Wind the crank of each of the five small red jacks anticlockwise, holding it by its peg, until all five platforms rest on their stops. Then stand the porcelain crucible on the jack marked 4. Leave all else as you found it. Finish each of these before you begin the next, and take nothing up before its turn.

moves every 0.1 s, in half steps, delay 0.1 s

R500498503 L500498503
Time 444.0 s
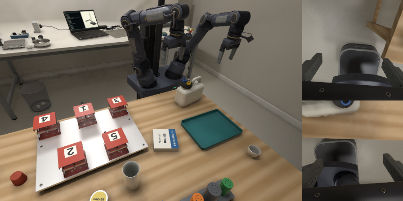C538 R533589447500600500418500443110e475553494 L617595474500600500417500444110e601557548

R500494503 L499496501
R499486501e501488499 L499486501e500488500
R499474501e500472500 L499472501e500472500
R500462503e500462500 L500462503e500462500
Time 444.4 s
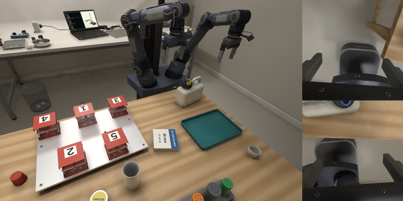C538 R533587447500600500418500443110e475552494 L617593474500600500417500444110e601556548

R500452503e503460497 L500454503e500460497
R499448501e504460496 L499446501e500462494
R499452501e503460497 L499452501e499462496
R500460503e501460499 L500460503e499462499
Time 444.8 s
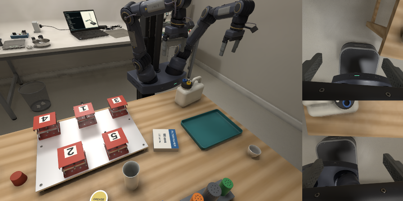C538 R533575447500600500418500443110e475541494 L617582474500600500417500444110e601545548

R500460503e501460499 L501460501e501462499
R500458503e501460499 L500458503e501460499
R500460500e500460500 L500462503e500460500
R499462501e500460500 L499462501e500460500
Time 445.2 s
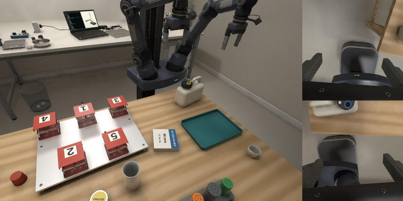C538 R533566447500600500418500443110e475532494 L617573474500600500417500444110e601536548

R500458503e501458499 L499456501e500460497
R500458503e501460499 L500458503e501460499
R500460503e501460499 L500460503e500460500
R499458501e500458500 L500458503e500460500
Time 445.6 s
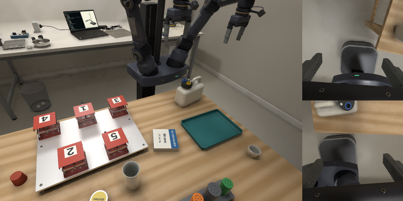C538 R534557447500600500418500443110e475523494 L617564474500600500417500444110e601527548

R499460501e500460500 L499460501e500460500
R500462503e500460500 L499464501e500460500
R500470503e499458501 L500470503e501458501
R500482503e499472501 L500482503e501472501
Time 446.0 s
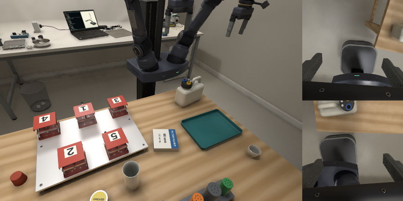C538 R534550447500600500418500443110e475514494 L617556474500600500417500444110e601518548

hold
R499498501
hold
hold
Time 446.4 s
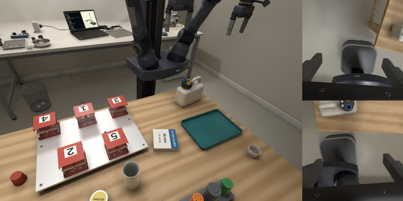C538 R533549447500600500418500443110e475513494 L617556474500600500417500444110e601517548

hold
B506496500
B516489500
B528481500
B537475499
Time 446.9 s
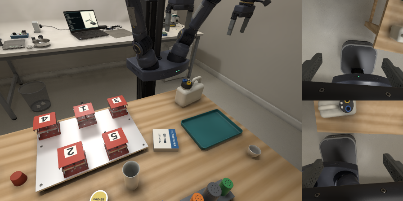C538 R534549445500600500418500443110e475513490 L617555471500600500417500444110e601517544

B544470499
B547468500
B547468500
B543470499
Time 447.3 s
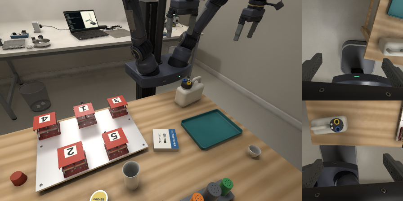C538 R533549421500600500417500444110e475513468 L617556448500600500417500444110e601517522

B537475499
B527482500
B516489500
hold
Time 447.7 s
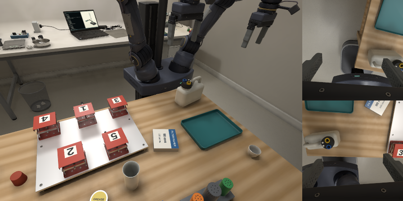C538 R533549400500600500417500444110e474512447 L616556426500600500417500444110e601516501

hold
hold
hold
hold
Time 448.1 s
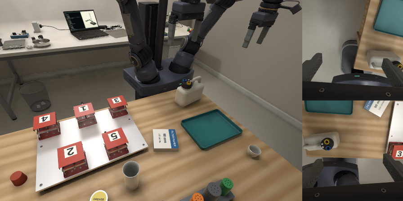C538 R533549400500600500417500444110e475513447 L616555427500600500417500444110e601517501

hold
hold
R474504504497502500500
R447508504495502497500
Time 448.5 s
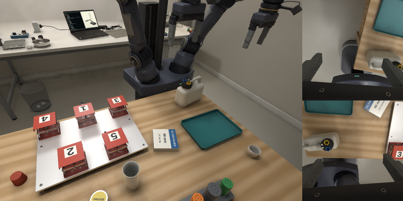C538 R533549400500600500417500444110e475513447 L616556426500600500417500444110e601517501

R422512505493502495500
R406516506495502497500
R400516508495504497500
R398516508495504497500
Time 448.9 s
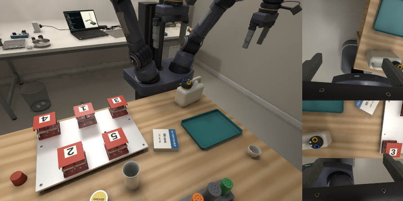C538 R515553400503600496416500445110e460514461 L616555426500600500417500444110e601517501

R396516507495502497500
R401518506495502497500
R402518507493504498500
R398516508493504498500
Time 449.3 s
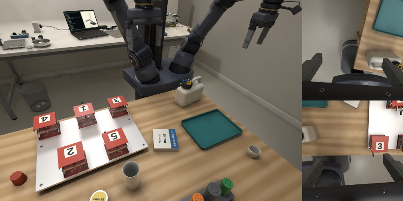C538 R492557401506599491415500447110e452517475 L616556426500600500417500444110e601517500

R398516508495502497500
R399516507495502497500
R398518505493504498500
R399516507494504500500
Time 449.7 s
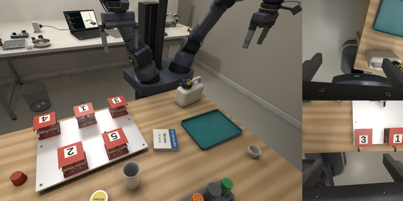C538 R473560402508599487414500449110e448520483 L616556426500600500417500444110e601517500

R398516508495504497500e481518527
R398516508495504497500
R399516507493502498500
R401516506493502498500
